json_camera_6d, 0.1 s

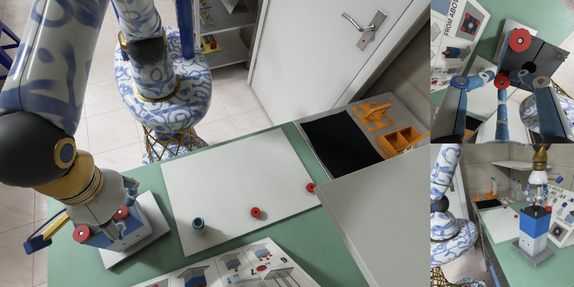R -187 131 442, -3 50 87, -38 -81 45, 31, tips 0 -24 146, 20 12 146, -20 12 147. Base. Camera 1535, 3 -50 -87
{"arm": {"position": [-0.187, 0.131, 0.442], "rotation": [-0.924, 0.319, -0.212, -0.382, -0.805, 0.454], "gripper": 0.031, "thumb": [0.000, -0.024, 0.146], "index": [0.020, 0.012, 0.146], "middle": [-0.020, 0.012, 0.147]}, "base": [0.000, 0.000, 0.000]}

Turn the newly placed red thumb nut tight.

{"arm": {"position": [-0.187, 0.132, 0.442], "rotation": [-0.913, 0.341, -0.225, -0.407, -0.796, 0.447], "gripper": 0.033, "thumb": [0.000, -0.024, 0.146], "index": [0.020, 0.012, 0.145], "middle": [-0.022, 0.012, 0.146]}, "base": [0.000, 0.000, 0.000]}
